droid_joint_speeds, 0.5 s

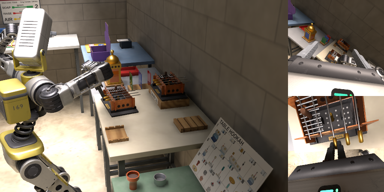R joints 102 -6 -104 80 -97 81 102, 464 90 933, 36 -9 -93, -25 -97 0, 10. L joints 68 104 18 142 -73 82 71, 253 277 1300, 97 -5 -23, 2 -96 29, 110. Torso joints 377. Base. Camera -352 -1465 1705, 54 74 -41, 81 -59 -1

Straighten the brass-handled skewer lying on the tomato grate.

[0.00, 0.00, 0.00, -0.03, 0.00, 0.00, -0.03, 1.00, 0.00, 0.00, 0.00, 0.00, 0.00, 0.00, 0.00, 0.00, 0.000, 0.000, 0.000, 0.000]
